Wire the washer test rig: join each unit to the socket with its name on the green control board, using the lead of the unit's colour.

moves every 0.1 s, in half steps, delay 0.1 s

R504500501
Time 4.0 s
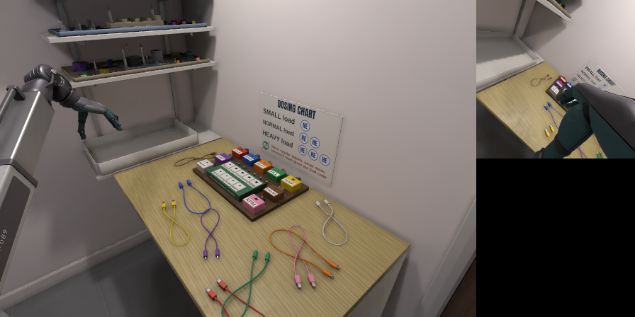C530 R378592462500600500572500570093t515490622i521603619m504605623r487605619l472601598e365552418

Rm500499500
Ri498500500m500485501r500493502l500498501
Ri496500500m500461494r500464501l501481507
R502498498i495500500m501442477r501441485l504457503
Rm502447465r503437465l509439482
Rm502468470r505459461l509450468
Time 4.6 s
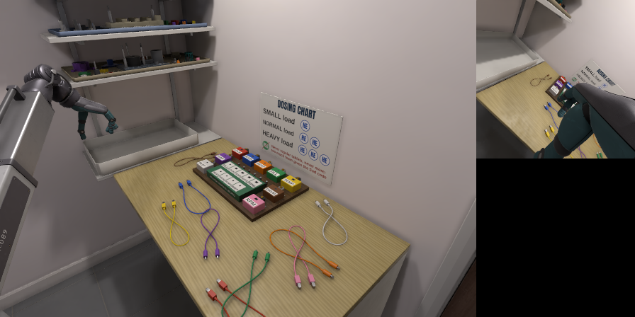C530 R378591462500600500572500570076t515490622i517603619m505558612r487560616l473573605e365552418

R504500501i499500500r503482470
Rm501496493r501497490l503491483
Rm500499497r500499497l502498494
R504494499r500499498
R504482499r500499496l501500498e500484502
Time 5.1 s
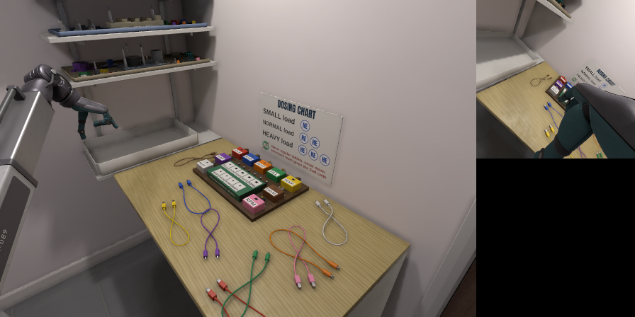C530 R378591462500600500572500570065t515490622i516603619m506536587r491532582l482533572e365552418

R504466501e498466502
R502454500r500500498e498454502
R502446500e498446502
R504438499r500500499e500440502
R504444499e500446502
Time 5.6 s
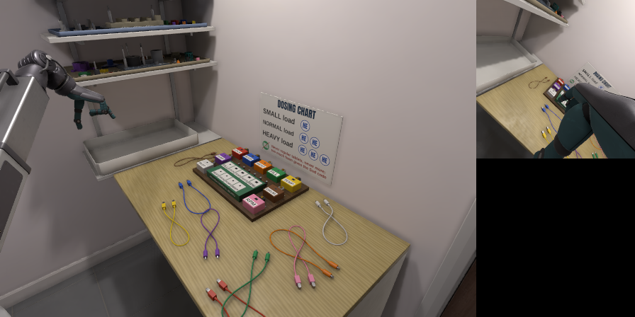C530 R378580462500600500571500570065t515490622i516603619m506536587r491531579l482533571e365543418

R504450501e498450502
R502454500e498454502
R504456501e500456502
R504466499e500466500
R504482499e500482500
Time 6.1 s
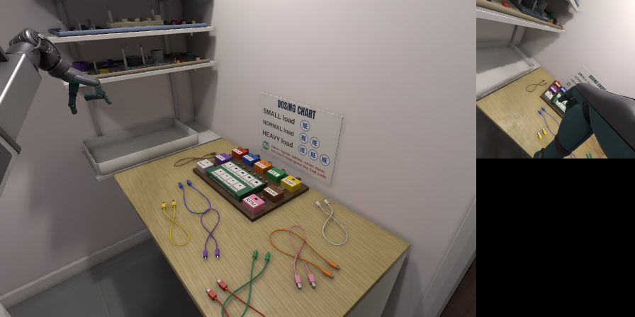C530 R378568462500600500572500570065t515490622i516603619m506536587r491532579l482533570e365529418

hold
hold
R511512498502502502500t500501500
R519528496505504503500t500504500i500496501
R533554491509508506500t500508500i499493502
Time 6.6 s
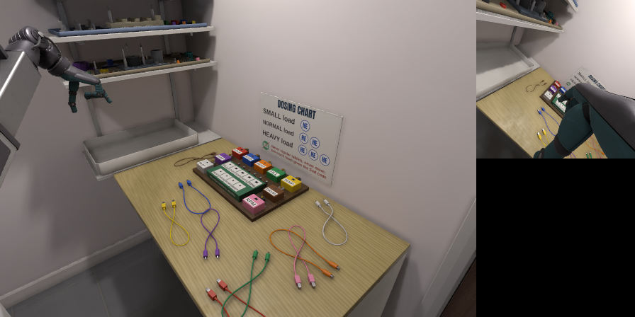C530 R379568462500600501572500569064t515490622i516603619m506536587r491532579l482533570e366528417

R542574489511510507500t500510500i499491503
R550588487512514509500t500511500i500493502
R553592485514514509500t500510495i500493501
R553594483514514509500t500512488i500492494
R553596483515514507500t500510487i500490489
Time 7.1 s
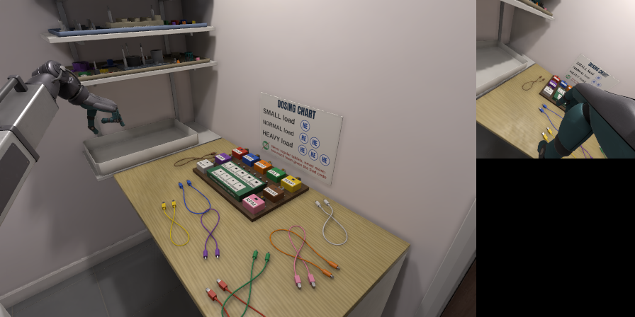C530 R390589459493599512579498561044t515506620i515592622m506536587r491532579l482533570e375546410

R553594485515514507500t501508489i501489484
R553594485514514509500t501508493i501490488
R553596483514514509500t501509495i501490493
R553596483514514509500t501510497i501490498
R553596483515514507500t501510498i501490499
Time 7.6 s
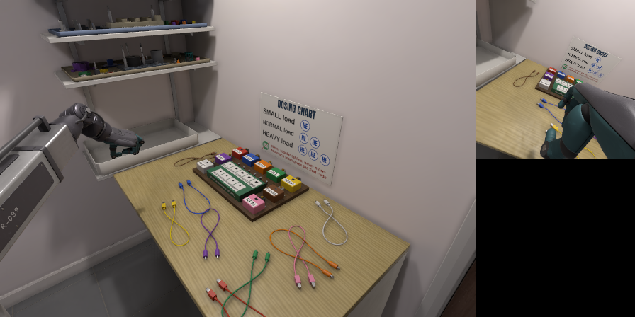C530 R403615455488596526586497550021t516520605i516576606m506536587r491532579l482533570e386570401

R551594485515514507500t501504499i501495500
R551594485514514509500i500496500
R553596485514516509500t500500499
R553594483514514509500t500501500i500498500
R551596485515514507500t500502500
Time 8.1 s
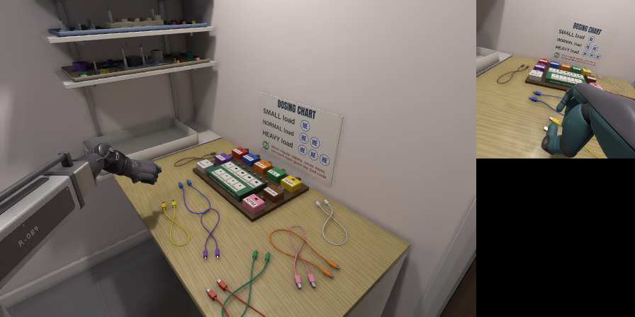C530 R415640452485590541592498538011t517526604i517568606m506536587r491532579l482533570e396593394

R546592486513514507500t500506498i501492496m500499498r500499497l500500499
R540584487509512506500t500501500i500499500m501500500r500500499l500500501
R529572490507508506500t500503499i500496498m501500500r500500499l500499500
R518560494t500499501i499503501m500501501l500500501
R509542498
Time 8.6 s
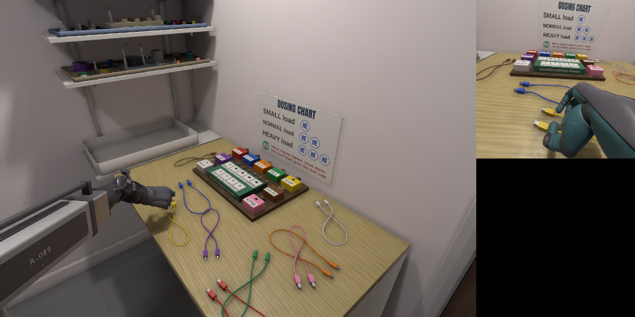C530 R425662449484585551596500530005t517530603i518564604m507536586r491531578l482532570e404614389

R504526501
R502512500
hold
hold
hold
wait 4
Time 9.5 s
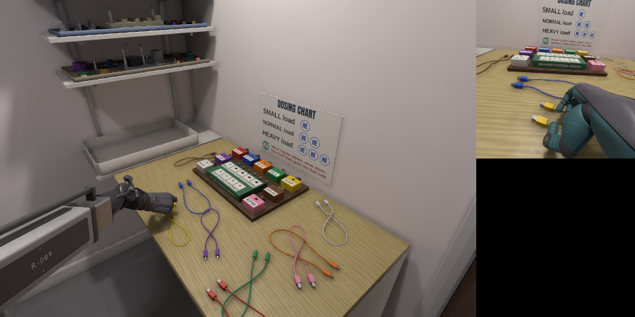C530 R425667449484585551596500529007t517529604i518566605m506537587r491532578l482532570e404619389

R500504508
R496510516502500500500
R491516522
R490522526502500500500
R494526519
R498526510
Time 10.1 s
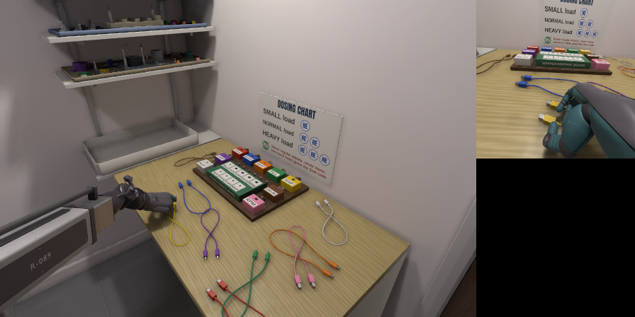C530 R423670454484584552596500529007t517529604i518566605m506537587r491532578l482532570e403623393

R502518502
R502512500t500501500i500499500
R504506501t500503499i500498499m500499500
R508504502t501510496i502491496m500498497r500499496l501500498
Rt501513494i502488494m500498496l502499496
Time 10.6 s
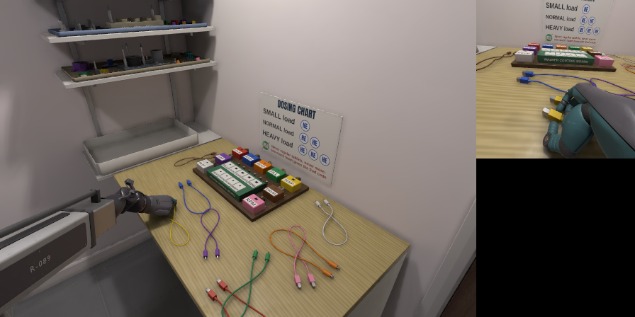C530 R423674455484584552596500529005t517530604i518564604m506537587r491532578l482532570e402626394

Rt502517492i503484491m500498496r500499496
Ri502488493m500498496r500499496l502499496
R502496498t502516492i503487493m500498496r500499496l501499496
R502492500t502517490i501486491m500499496r500499496
R502486500t502518489i499485491m500499496r500499496l501500496
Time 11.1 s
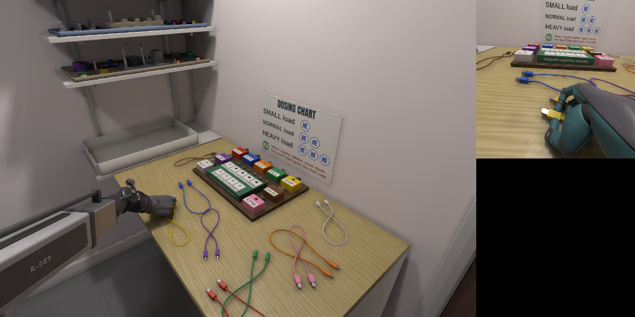C530 R423674455484584552596500529000t518536603i523559602m506533581r492530573l483531564e403626395

R502478500t502519488i503483489m500499496r500499496l501500496
R504468501t502520487m500499496r500499496
R504462501i504482488m500499496r500499496l500500497
R502468498t503520486i504481487m500499496r500500496
R502476500t503521486r500500496l500500498
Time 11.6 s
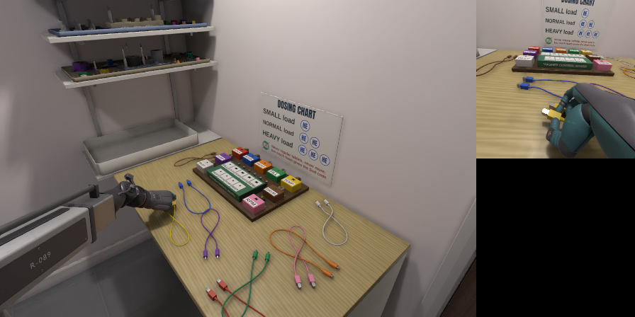C530 R424668455484584552596500529000t517537604i519559603m507532575r492529568l483530559e403621394

R502488500t504521485i505481486m500500497
Rr500500497
R502498500m500501498
hold
hold
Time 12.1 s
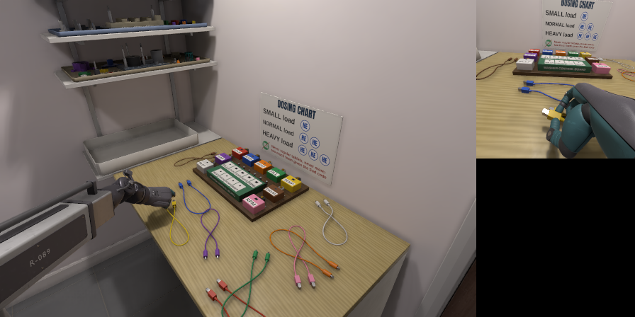C530 R423665455484584552596500529000t517537604i519559603m507532571r492528565l483530557e403618394

hold
R512498503496500499500
R521494509491500496500
R535490518483498494500
R547486527478498491500
R556484533472498487500
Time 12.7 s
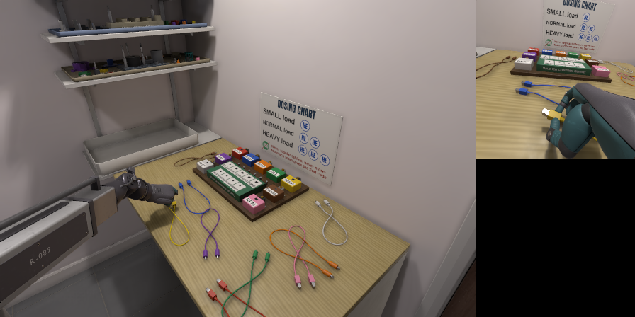C530 R427663457486588546595499530000t517537604i519559603m507532570r492528565l483530556e405616398

R560480534470496487500
R560482534468496487500
R560482534468496487500
R562482535471496485500
R560482534471496485500
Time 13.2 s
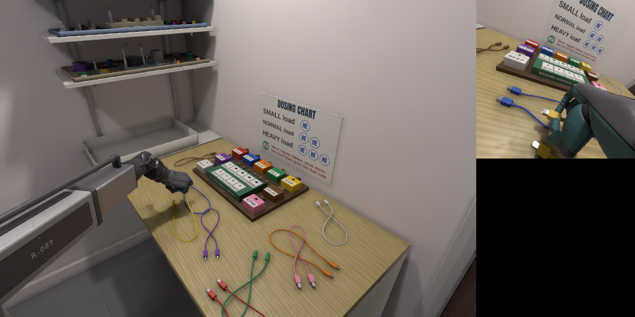C530 R442659464495598520594498533000t517537604i519559603m507532570r492528565l483530556e415608417

R560484534470498487500
R560484534470498487500
R558486532470496487500
R551486530474496488500
R540488523480498489500
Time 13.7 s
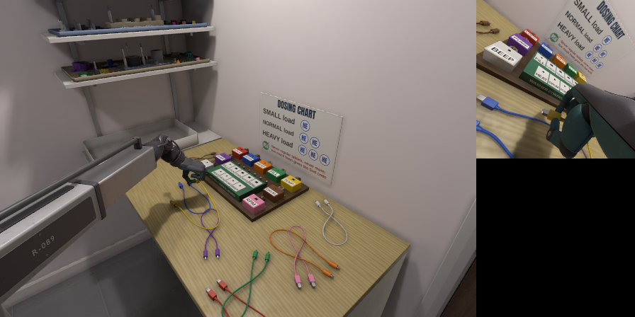C530 R458655472506600493593497537000t517537604i519559603m507532570r492528565l483530556e425604438

R525492514487498493500
R513496505
hold
hold
hold
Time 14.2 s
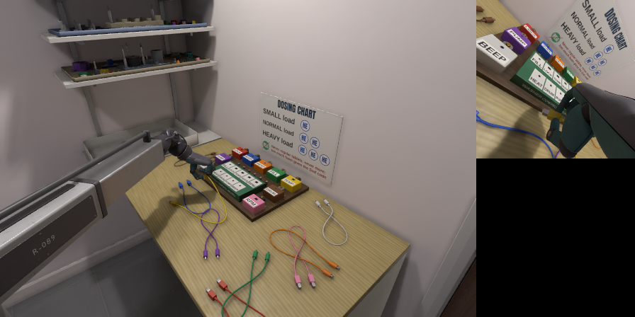C530 R464653475512598483592496539000t517537604i519559603m507532570r492528565l483530556e428603445

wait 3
R500502498
hold
hold
R502498500
hold
R502498498
R501500496 B501501500
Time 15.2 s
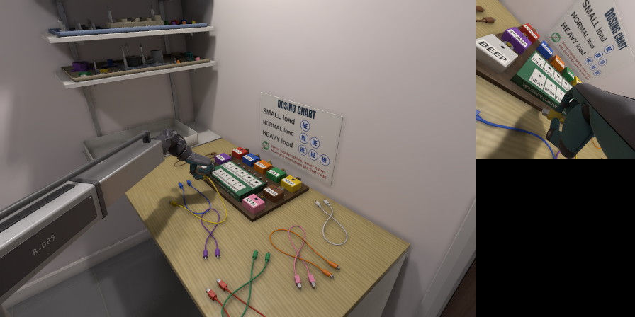C530 R464654475512598483592496539000t517537604i519559603m507532570r492528565l483530556e428603445

R501500494 B502502500
R502500492 B503502500
R502500490 B503503500
R503500488 B504503500
R501500488 B505504500
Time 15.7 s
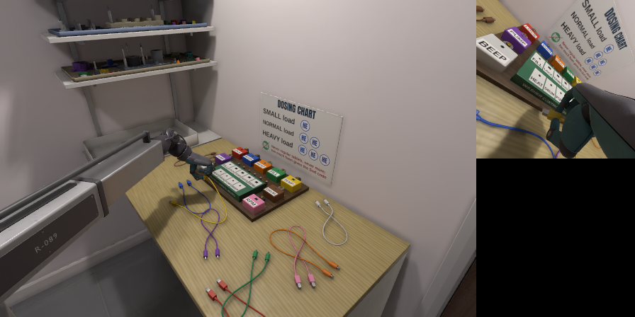C530 R464654475512598483592496539000t517537604i519559603m507532570r492528565l483530556e428603445

R502498484 B506505500
R502498482 B506506500
R500500482 B506506500
R501500480 B507506500
R501500478 B508507500
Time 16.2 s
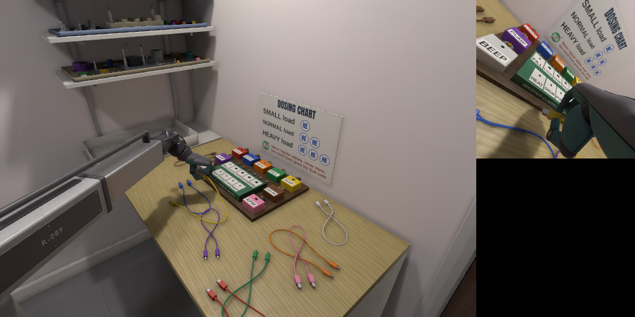C530 R464654475512598483592496539000t517537604i519559603m507532570r492528565l483530556e428603445

R501500478 B509507500
R499500477 B509508500
R500498473 B510508500
R500498471 B510509500
R500500471 B511510500
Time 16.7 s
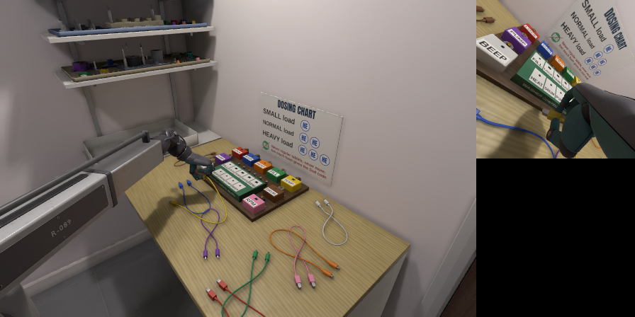C530 R464654475512598483592496539000t517537604i519559603m507532570r492528565l483530556e428603445

R500500471 B511510500
R501500469 B512510500
R501498467 B512510500
R499498467 B512510500
R499500467 B513511500
